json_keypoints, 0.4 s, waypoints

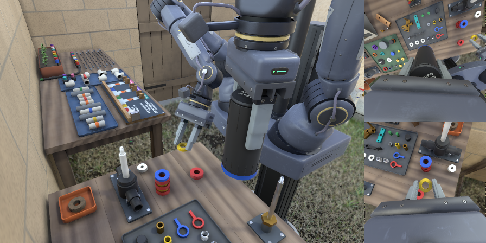R 411 5 131, 53 20 -82, 36 -93 0, 36. L 469 293 371, 0 0 -100, -38 -93 0, 57. Base. Camera 694 496 556, -42 -74 -52, -87 49 0
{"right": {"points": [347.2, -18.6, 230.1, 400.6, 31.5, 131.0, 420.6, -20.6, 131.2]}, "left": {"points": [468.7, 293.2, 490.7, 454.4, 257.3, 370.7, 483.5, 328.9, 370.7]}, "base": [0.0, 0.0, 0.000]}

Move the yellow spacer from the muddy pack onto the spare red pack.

{"right": {"points": [269.2, -8.2, 186.2, 323.5, 37.9, 86.5, 340.8, -9.0, 86.7]}, "left": {"points": [468.9, 293.7, 491.1, 456.4, 262.4, 371.1, 481.8, 324.7, 371.1]}, "base": [-0.2, -0.2, 0.000]}
